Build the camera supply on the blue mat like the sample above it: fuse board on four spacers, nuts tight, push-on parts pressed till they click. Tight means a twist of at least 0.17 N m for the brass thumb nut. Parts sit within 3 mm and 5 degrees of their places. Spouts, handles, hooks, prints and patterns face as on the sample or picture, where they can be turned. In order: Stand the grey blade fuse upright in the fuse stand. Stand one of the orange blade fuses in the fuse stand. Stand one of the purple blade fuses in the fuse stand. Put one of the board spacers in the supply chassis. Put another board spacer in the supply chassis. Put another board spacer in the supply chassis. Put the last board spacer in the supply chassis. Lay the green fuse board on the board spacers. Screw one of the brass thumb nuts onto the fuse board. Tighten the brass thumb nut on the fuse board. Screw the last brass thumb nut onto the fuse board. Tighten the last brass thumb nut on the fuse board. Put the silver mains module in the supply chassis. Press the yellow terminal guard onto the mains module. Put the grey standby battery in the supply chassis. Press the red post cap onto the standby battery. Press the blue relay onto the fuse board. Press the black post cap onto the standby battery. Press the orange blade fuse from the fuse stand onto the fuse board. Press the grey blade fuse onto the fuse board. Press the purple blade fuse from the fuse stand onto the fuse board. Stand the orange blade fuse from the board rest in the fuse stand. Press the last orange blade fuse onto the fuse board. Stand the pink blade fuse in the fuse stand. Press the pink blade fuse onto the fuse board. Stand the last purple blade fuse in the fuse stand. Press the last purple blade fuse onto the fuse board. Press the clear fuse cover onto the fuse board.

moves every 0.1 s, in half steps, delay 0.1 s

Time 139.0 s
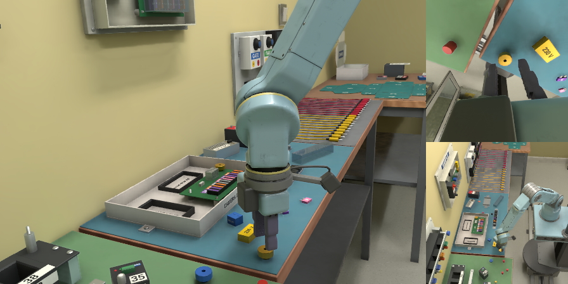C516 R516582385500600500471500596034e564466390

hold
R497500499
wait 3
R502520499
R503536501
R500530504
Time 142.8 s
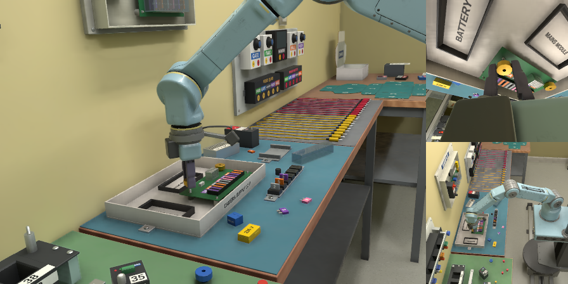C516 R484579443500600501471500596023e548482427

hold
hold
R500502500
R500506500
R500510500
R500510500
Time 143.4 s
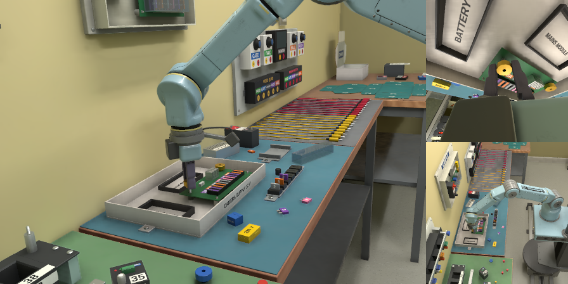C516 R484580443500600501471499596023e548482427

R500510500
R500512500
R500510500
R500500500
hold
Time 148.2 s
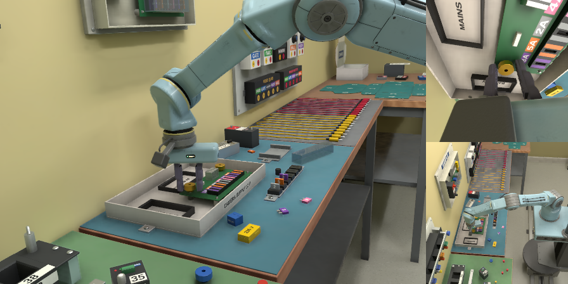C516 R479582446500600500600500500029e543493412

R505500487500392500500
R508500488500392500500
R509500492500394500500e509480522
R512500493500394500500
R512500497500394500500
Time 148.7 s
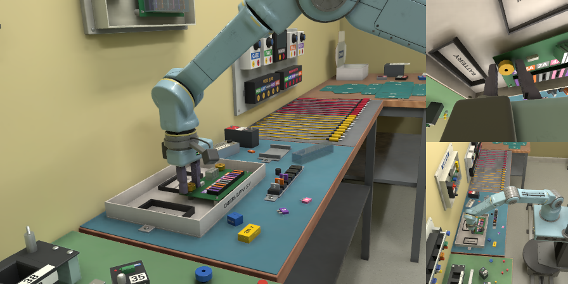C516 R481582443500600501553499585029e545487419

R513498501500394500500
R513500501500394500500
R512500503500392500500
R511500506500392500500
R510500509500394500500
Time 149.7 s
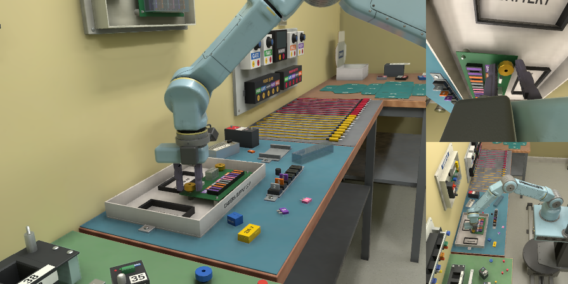C516 R486582445500600501400500509029e551482440

R497500512500392500500
R492500512500394500500
R490500507500408500500
R490500502500424500490
R496500500500456500500
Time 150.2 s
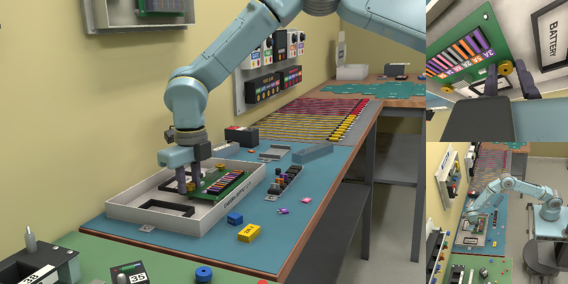C516 R485582448500600501437501422029e552485450

hold
hold
R500502500500506500500
R501502497500532500496
R505502496500562500500
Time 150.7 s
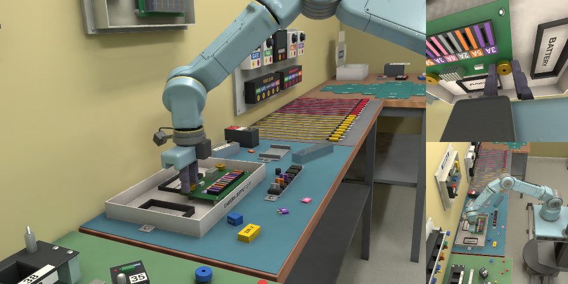C516 R484582448500600501452501412023e552486451

R506502493500586500500
R505502491500600500500
R504502490500608500500
R502502488500608500500
R500502489500606500500
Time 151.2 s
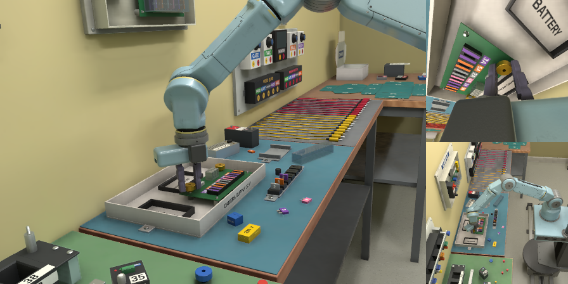C516 R486582446500600501403500474022e551483444

R498502490500606500500
R496502491500608500500e491500452
R494502492500608500500
R492502492500608500500
R491502495500608500500
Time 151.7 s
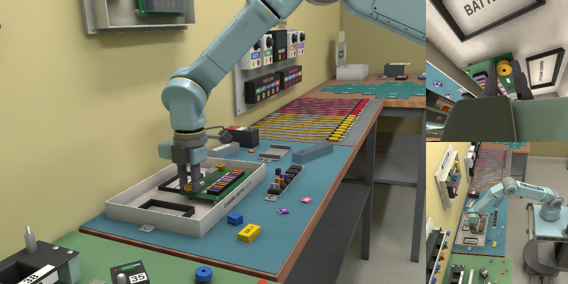C516 R485582444500600501427499569022e549482433

R490502496500608500500
R490502498500608500500
R489502500500608500500
R490502502500608500500
R491502504500606500500
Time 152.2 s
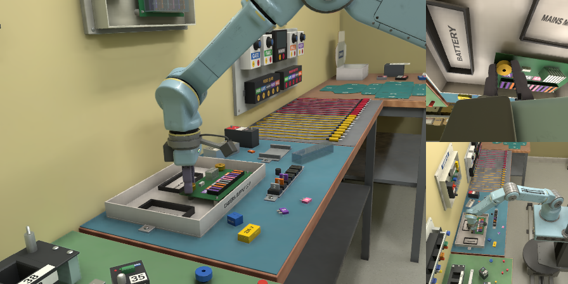C516 R482582443500600501521499598022e546485422

R492502506500606500500
R494502507500606500500e490522465
R495502509500606500500e490524467
R498502510500608500500e491524469
R499502509500608500500e492524471
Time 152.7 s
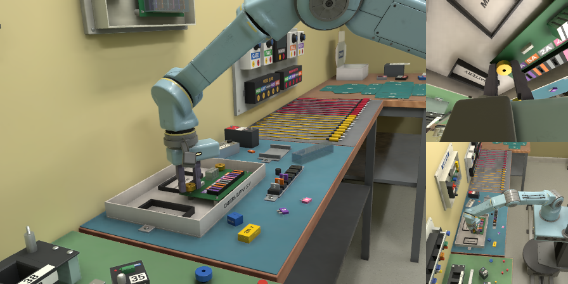C516 R480582445500600501594500534022e544490414

R502502510500608500500e493524473
R504502509500608500500
R506502508500608500500
R507502506500608500500
R509502505500608500500
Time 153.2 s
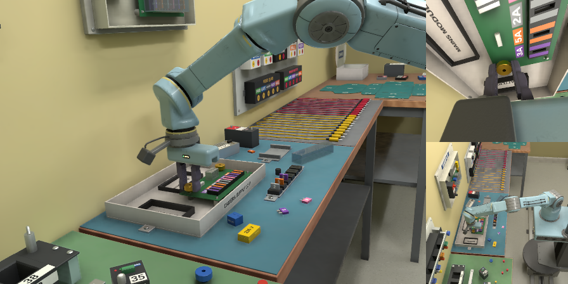C516 R481582447500600501578500437022e542497406

R508502503500606500500
R510502502500606500500
R509502501500604500500e499532466
R508502499500596500500
R506502498500576500500
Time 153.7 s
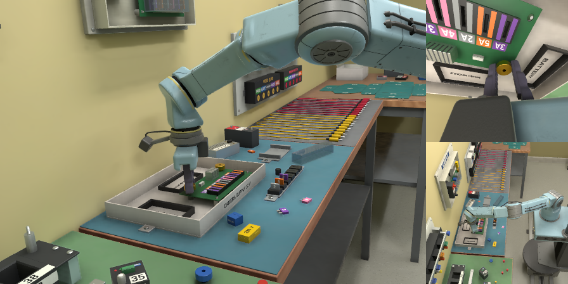C516 R483582448500600500488500401022e541504398

R504502498500544500500
hold
hold
R501502502500500500510
R500502504500494500506
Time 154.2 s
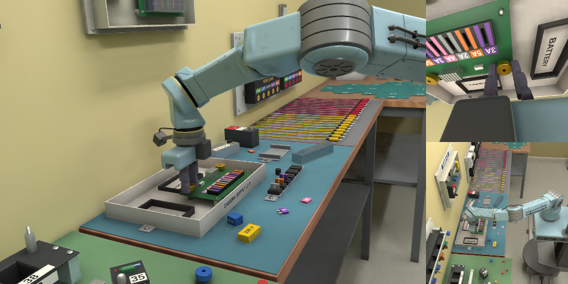C516 R484582448500600500453500412022e541507395

R498502505500468500500
R493498505500438500500
R491498504500414500500
R487500501500398500500
R488500497500394500500
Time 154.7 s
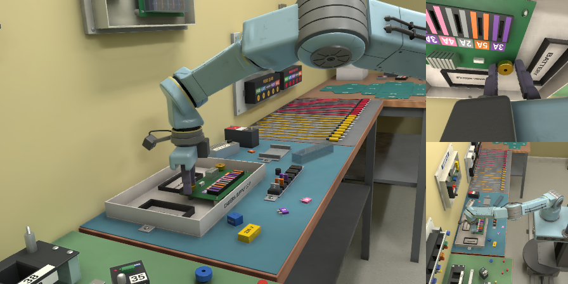C516 R483582449500600500494500400029e541503399

R490500496500394500500
R489500494500394500500e502482525
R490500491500394500500e502484521
R493500488500392500500
R495500489500394500500
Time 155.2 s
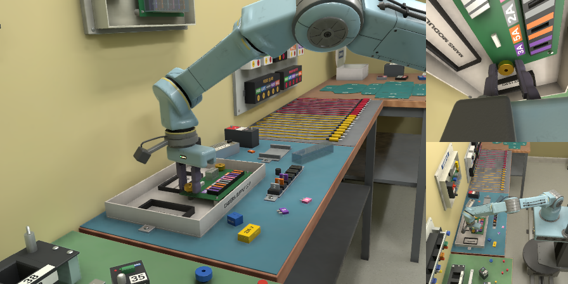C516 R480582448500600501582500442029e542497407

R497498488500394500500
R501500487500394500500
R503500488500394500500
R506500489500394500500
R507500491500394500500
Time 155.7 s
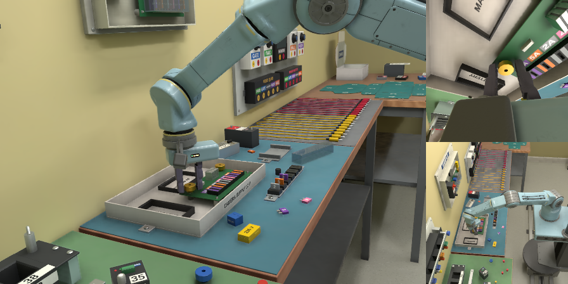C516 R479582444500600501592500539029e544491414

R509500492500394500500
R512500493500394500500
R513500495500392500500e511482526
R513500499500392500500
R513500501500394500500
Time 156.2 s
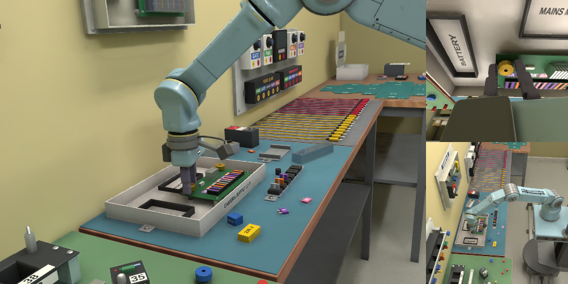C516 R482582442500600500514500599029e546485423

R512498503500394500500
R511500506500394500500
R510502509500392500500
R509500511500392500500
R507498510500394500500
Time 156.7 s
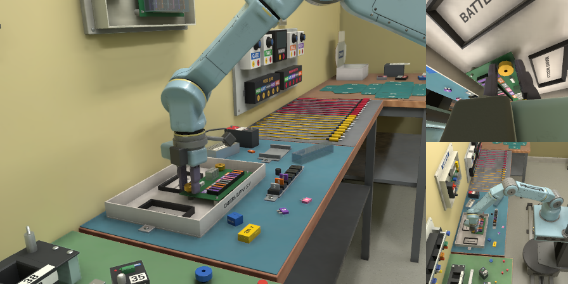C516 R485583444500600501423500564029e549482433

R503500512500394500500
R501500513498392501500
R499500513498392501500
R495500513500394500500e505510533
R493500509500396500500e501512528
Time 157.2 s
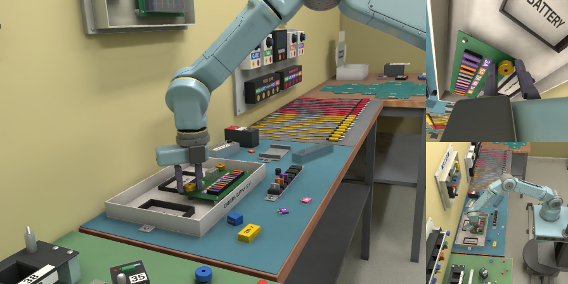C516 R486583447500600500405500468029e551483446

R492500506500406500500
R491500504500424500491
R494502500500456500500
hold
hold
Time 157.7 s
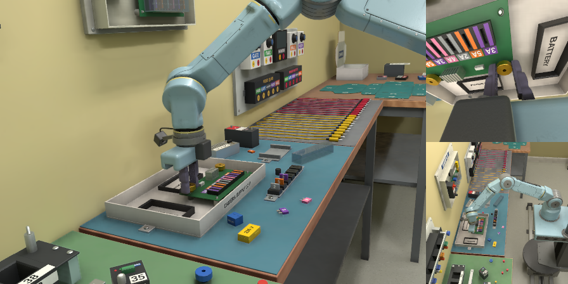C516 R484583448500600501453501412023e551486451

R500500500500506500500
R503502497500532500496
R505502496500562500500
R506502493500586500500
R505502491500602500500
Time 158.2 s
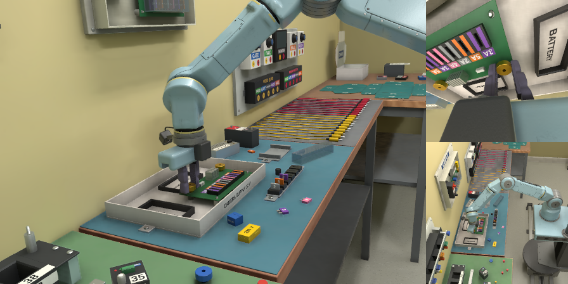C516 R485583448500600501434501425022e551485449

R504502490500606500500
R502502488500606500500
R500502489500606500500
R498502490500608500500
R496502491500608500500
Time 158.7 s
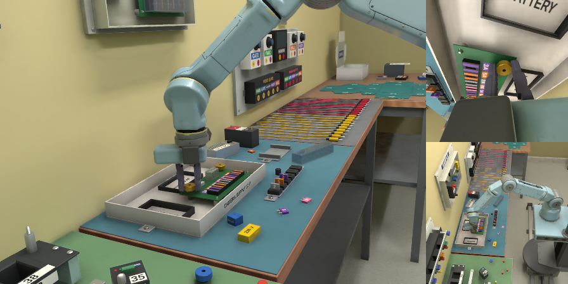C516 R486583445500600501401500514022e550482440

R494502492500608500500e491504452
R492502492500608500500
R491502493500608500500
R490502496499606498500
R488502498499606498500
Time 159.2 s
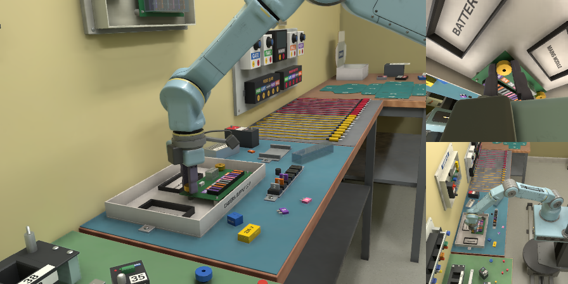C516 R484582443499600501461499592022e548483429

R489502500500608500500
R490502502500608500500
R491502504500606500500
R492502506500608500500
R492502508500608500500
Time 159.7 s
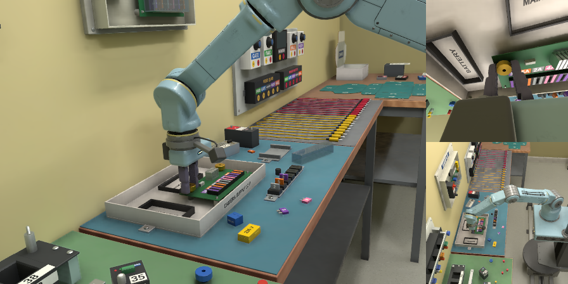C516 R481582443500600501558500582022e545487419

R495502509500606500500e490524465
R498502510500606500500e490524467
R498502512500608500500e492524471
R500502511500608500500e493526473
R502502510500608500500e494524474
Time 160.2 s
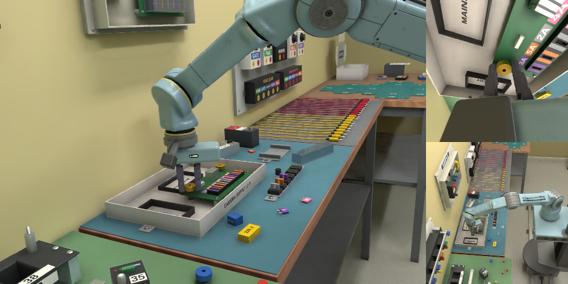C516 R480582446500600501600500494022e543493410

R506502508500608500500e495524472
R506502508500608500500e495526472
R509502505500608500500e495526472
R509502505500608500500e496526471
R510502502500608500500e498526470
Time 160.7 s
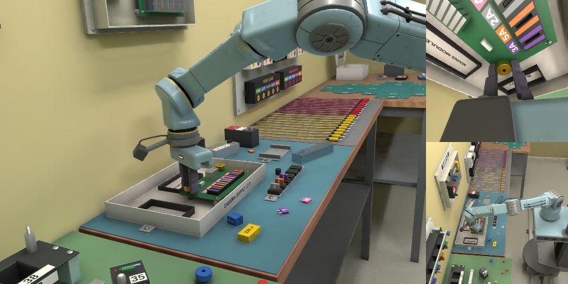C516 R481582448500600501547501412022e542499403

R509502501500606500500e498528470
R508502499500594500500e499526472
R506500498500576500500e501522476
R504500498500544500500
hold
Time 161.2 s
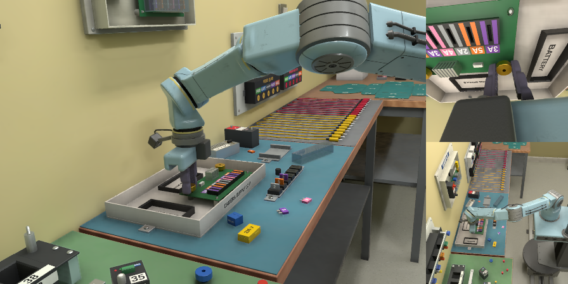C516 R484582448500600501459501409022e541506396

R500500500500502500500
hold
R500500500500500500510
R501500502500500500506
R502500504500494500500
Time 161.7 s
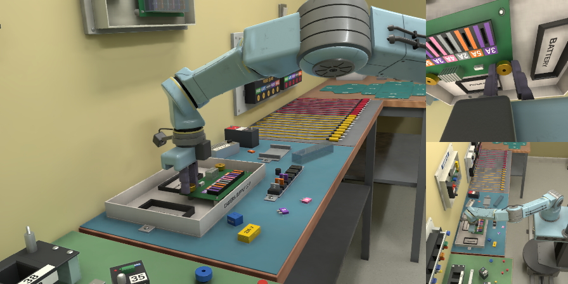C516 R484582448500600501453501412026e541507395

R498502505500468500500
R493502505500438500500
R490500502500414500500
R487498501500398500500
R487498499500392500500
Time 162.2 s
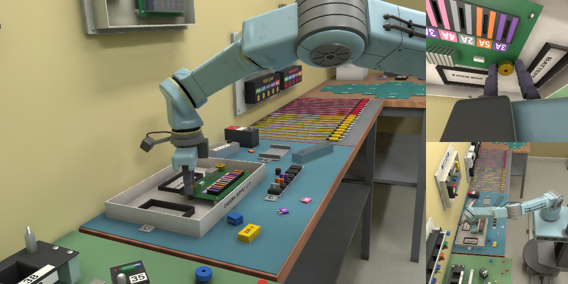C516 R482582449500600501503501400029e541503399

R488500497500392500500
R488500492500392500500e503480527
R492500491500392500500e503482523
R493500490500394500500
R495500487500392500500
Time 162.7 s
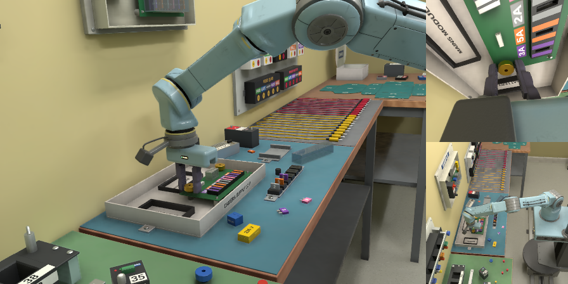C516 R480582447500600501587501452029e542497407

R499500487500392500500
R501500487500392500500
R503498488500394500500
R505500487500392500500
R509500490500392500500
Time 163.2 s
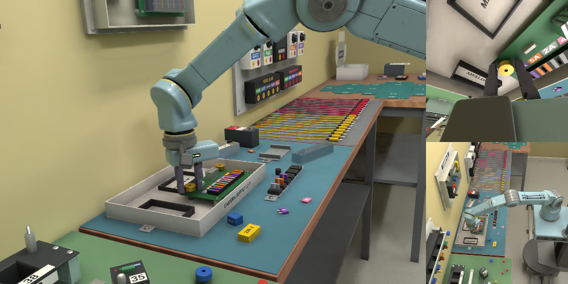C516 R480582444499600501587500549029e544490415

R509500492500392500500
R510500493502392499500e508482525
R513500495502392499500e510482524
R514500498500392500500e511482532
R514500503500392500500
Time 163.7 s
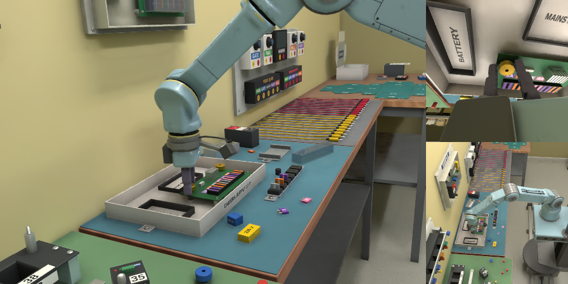C516 R483583442500600501502499600029e546485422

R512500503500392500500
R511500506500392500500
R511500511500394500500
R509500511500392500500
R505500511500392500500
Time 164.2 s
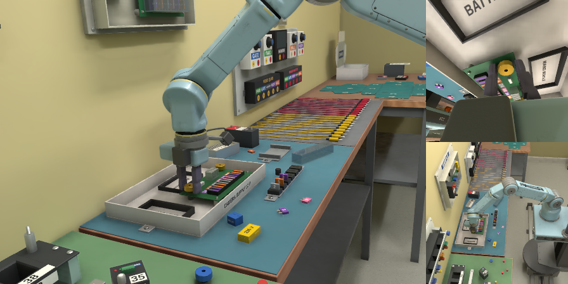C516 R486583444500600501416500554029e549482434

R501500513500396500500
R498500512500408500500
R495500509500424500491
R497500503500456500500
hold
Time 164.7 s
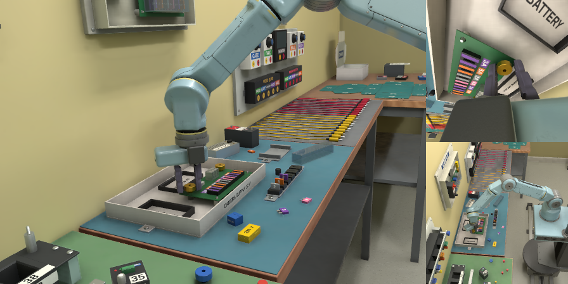C516 R486583446500600501404500473024e551483444

R500500500
R500500500500506500500
R500500496500532500496
R500500494500564500500
R499500492498588501500e493494462
